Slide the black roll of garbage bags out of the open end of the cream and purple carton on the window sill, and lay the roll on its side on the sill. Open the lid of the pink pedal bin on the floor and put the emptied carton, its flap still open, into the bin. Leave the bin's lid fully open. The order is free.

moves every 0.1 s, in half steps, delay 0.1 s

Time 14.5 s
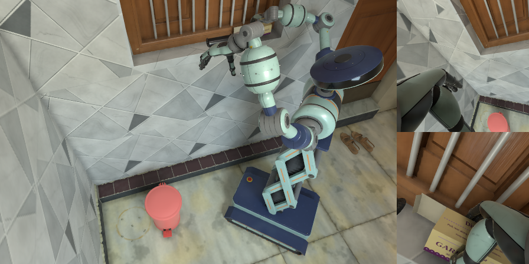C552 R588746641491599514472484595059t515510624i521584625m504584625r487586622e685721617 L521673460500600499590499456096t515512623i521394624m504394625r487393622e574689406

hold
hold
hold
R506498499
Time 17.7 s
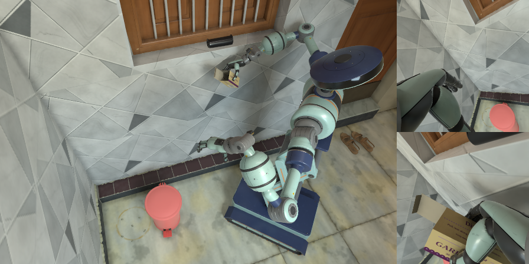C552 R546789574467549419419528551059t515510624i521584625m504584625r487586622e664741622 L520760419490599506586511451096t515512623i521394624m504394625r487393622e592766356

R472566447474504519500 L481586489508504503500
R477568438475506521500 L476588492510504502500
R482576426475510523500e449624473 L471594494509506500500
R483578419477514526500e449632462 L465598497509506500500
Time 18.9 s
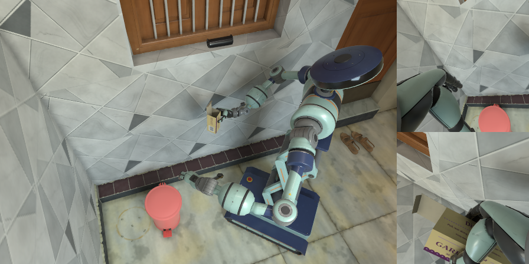C552 R527834531439490421421507561059t515510624i521584625m504584625r487586622e634800596 L496823416495598517576514437096t515512623i521394624m504394625r487393622e592771357

R497508484500504504500 L490530480487510500500
R500504491 L492520479487506502500e431408531
L500510482490504503500e447434528
L511502490e463456520
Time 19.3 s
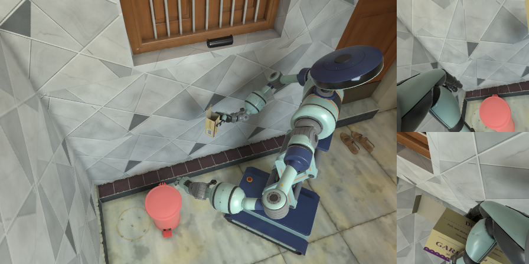C552 R525836528437487424423504563059t515510624i521584625m504584625r487586622e632804591 L490832411496600508571508430096t515512623i521394624m504394625r487393622e581757360

L517492494
hold
hold
hold
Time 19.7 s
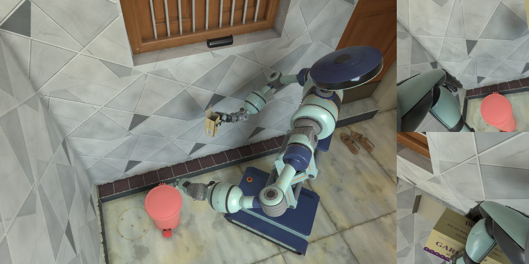C552 R525836528437487424423505563059t515510624i521584625m504584625r487586622e632804591 L489833410495600506570508429096t515512623i521394624m504394625r487393622e580755361

hold
R502498499 L520490495
R502498499 L522488494
L522486494
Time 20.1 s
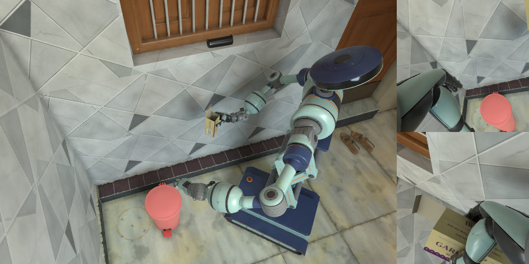C552 R525837528437487424423505563059t515510624i521584625m504584625r487586622e632805591 L489833411495600506571507429096t515512623i521394624m504394625r487393622e580755361

L520488495
hold
hold
hold
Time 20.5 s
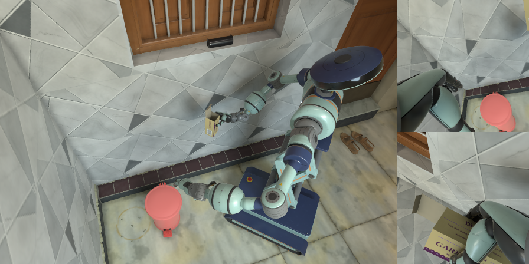C552 R525837528437487424423505563059t515510624i521584625m504584625r487586622e632805591 L490833410495600506571507430096t515512623i521394624m504394625r487393622e581757360

hold
hold
Re490500489 L515490495e476470514
L513490496e476470514
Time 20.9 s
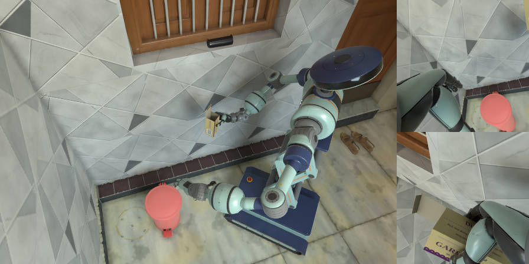C552 R525837528437487424423505563059t515510624i521584625m504584625r487586622e632805591 L490833410495600506571507430096t515512623i521394624m504394625r487393622e581757360

Le472470516
L509492500
Re490500489 Le474478515
hold
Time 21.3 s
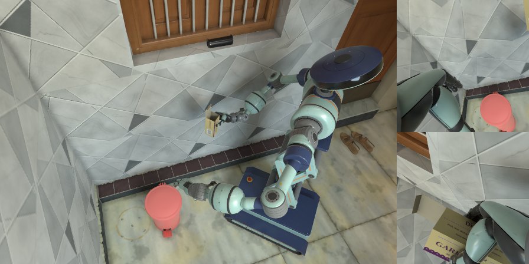C552 R525837528437487424423505563059t515510624i521584625m504584625r487586622e633805591 L490833410495600506571507430096t515512623i521394624m504394625r487393622e581756360

hold
R503498496
hold
hold
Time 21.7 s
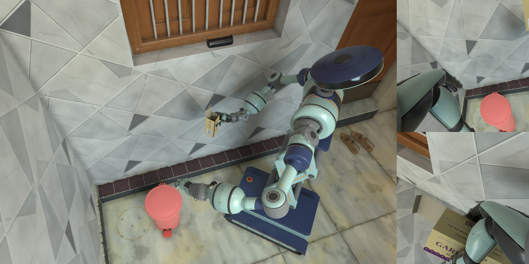C552 R525837528437487424423505563059t515510624i521584625m504584625r487586622e633805591 L491833410495600506570508429096t515512623i521394624m504394625r487393622e582756360

hold
hold
L507496497
L508496494
L507496492498498501500
